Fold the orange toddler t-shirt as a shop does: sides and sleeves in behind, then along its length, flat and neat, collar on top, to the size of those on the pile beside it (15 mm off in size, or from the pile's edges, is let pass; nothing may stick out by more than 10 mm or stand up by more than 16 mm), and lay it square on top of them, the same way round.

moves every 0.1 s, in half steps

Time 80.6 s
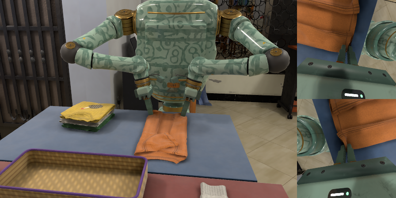C519 R504607513525596487485490402007e419540522 L538607508473596494515510598003e619543486

R499500496 L499500496
R500500497
L499500499
hold
hold
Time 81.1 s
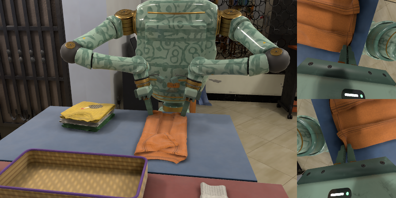C519 R503607513525596487485490402007e419540522 L537607508473596494515510598003e619542486

hold
R500490497 L500492500
R499480496 L500482497
R499476496503500500500 L499478493503500500500
R500476494 L499478493
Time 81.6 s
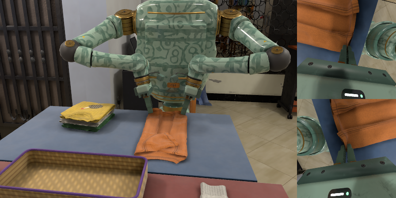C519 R503605512525596487485490402007e418538522 L537605507473596495515510598003e619541485

R499468493503500500500 L499470493503500500500
R499460490503500500500 L499460493503500500500
R499456490504500499500 L498456491504500499500
R500456492 L499456490
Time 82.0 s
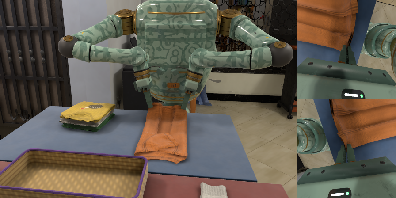C519 R503596510525596489485493401007e418533520 L537597505473596497515507599003e620536483

R499458493503500500500 L499458490501500499500
R499456490503500500500 L498456491503500500500
R499456490504500499500 L498456491504500499500
R499456490504500499500 L499458490504500499500
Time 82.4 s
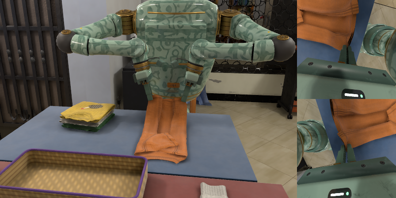C519 R503588508525596491485495401007e417528519 L537589503473596499515505599003e620530482

R499456490504500499500 L498456489504500499500
R499458490504500499500 L499456490506500500500
R499456490506500500500 L499456490506500500500
R499458487506500500500 L498460489504500499500
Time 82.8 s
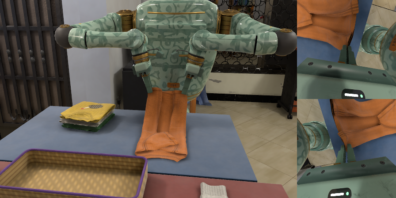C519 R502579506526596494485498401007e416522518 L537579501474596503515502599003e621525481

R498466480504500499500 L497466479504500499500
R496476472 L496476472
R493478466503500500500 L494480467503500500500
R494480467503500500500 L494482467503500500500
